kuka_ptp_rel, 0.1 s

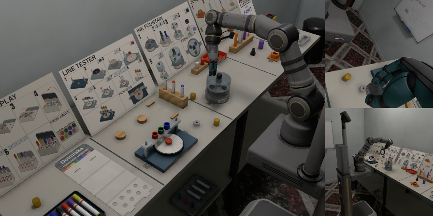R joints 10 27 4 75 28 100 -126, 451 29 1052, 0 0 -100, -49 87 0, 21, tips 13 22 104, 20 55 106, 5 55 105. Torso joints 531. Base. Camera -242 1194 1920, 50 -60 -62, -77 -64 -1

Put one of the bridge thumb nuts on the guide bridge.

PTP_REL {A1 0.05, A2 0.10, A3 -0.02, A4 -0.12, A5 0.01, A6 0.06, A7 -0.04}
GRIP(5.9)
SET_base({forward -2.5, left 29.2, turn_left -0.04})
